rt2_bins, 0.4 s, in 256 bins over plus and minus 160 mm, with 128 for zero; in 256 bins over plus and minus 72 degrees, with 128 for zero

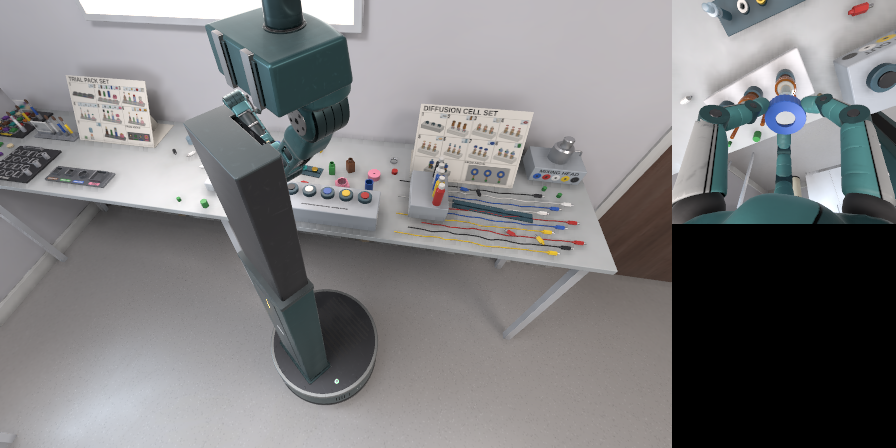R 97 508 203, 0 0 -100, -31 -95 0, 42, tips 0 -28 152, 27 15 152, -26 15 152. Base. Camera -263 -488 986, 38 49 -79, 77 -64 -3

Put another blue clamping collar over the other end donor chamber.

0 129 128 98 128 128 137 208 128 128 128 128 128 128 128 128 128 128 128 128
